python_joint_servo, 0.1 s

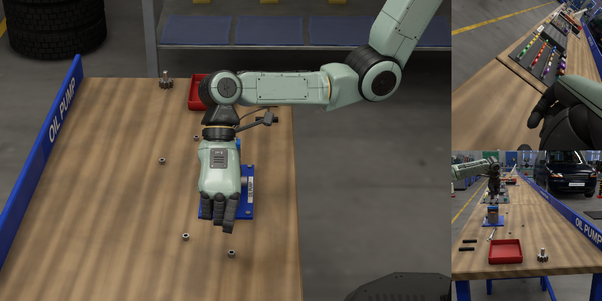R joints -24 21 80 34 -86 -64, 542 334 912, 0 0 -100, -1 100 0, 14, tips 22 33 128, 23 80 130, 8 53 87, -13 49 78. Torso joints 759. Base. Camera 471 1494 1859, 5 -83 -56, -100 -5 -2
arm.servo_j([-0.413, 0.373, 1.404, 0.587, -1.496, -1.125])
arm.gripper.move(0.014)
arm.move_thumb(0.022, 0.033, 0.128)
arm.move_index(0.023, 0.080, 0.130)
arm.move_middle(0.008, 0.053, 0.087)
arm.move_ring(-0.013, 0.049, 0.078)
torso.move(0.759)
base.move(0.000, 0.000, 0.000)

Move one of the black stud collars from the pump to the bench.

arm.servo_j([-0.381, 0.364, 1.532, 0.577, -1.584, -1.036])
arm.move_thumb(0.023, 0.033, 0.128)
arm.move_index(0.023, 0.079, 0.130)
arm.move_middle(0.008, 0.053, 0.089)
arm.move_ring(-0.013, 0.049, 0.079)
